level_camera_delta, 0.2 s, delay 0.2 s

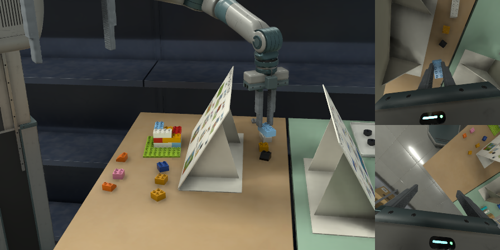R -207 228 865, 0 100 0, 83 0 56, 128. L 227 619 1414, 1 100 0, 95 -1 30, 25. Base. Camera 1604, -1 40 91, 100 2 0

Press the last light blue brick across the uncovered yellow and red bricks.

R500500500500500500500 L462392535500508501475 B500500500
